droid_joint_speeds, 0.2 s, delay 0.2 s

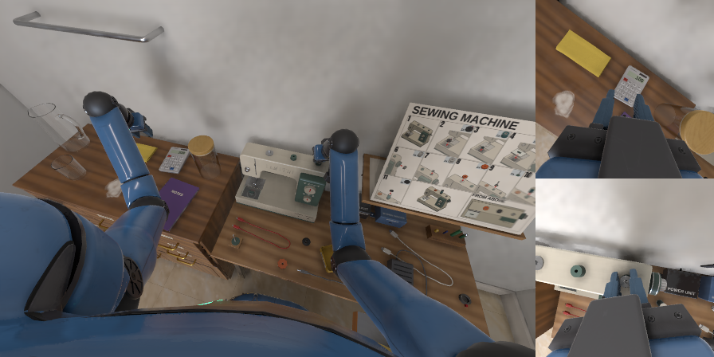R joints -14 27 99 1 -96 -1, 654 -73 296, 49 14 -86, 27 -96 0, 20. L joints 40 40 90 9 -100 -14, 588 598 357, 46 19 -87, 37 -93 0, 36. Torso joints 689. Base. Camera 102 15 886, 57 12 -81, 20 -98 0

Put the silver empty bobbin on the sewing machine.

[0.00, -0.03, -0.01, 0.00, 0.04, 0.00, 0.81, 0.00, 0.00, 0.00, 0.00, 0.00, 0.00, 0.61, 0.000, 0.000, 0.000, 0.00]
